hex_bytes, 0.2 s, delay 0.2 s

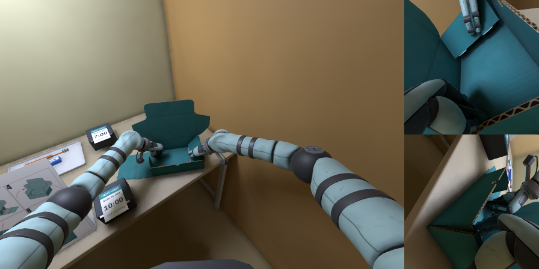R -4 591 481, 8 86 50, -99 12 -5, 81, tips 12 -7 104, 18 90 103, 4 87 105. L -220 626 493, -9 99 5, -79 -4 -61, 0, tips 10 -31 104, 17 -39 104, 4 -43 101. Base. Head -2 40. Camera 1441, 0 69 73, 100 0 0

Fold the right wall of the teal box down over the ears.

7618198787E18037D20168008008008008008008008008007F18007B4800800800FFF800800800800800800800800800800800800800800
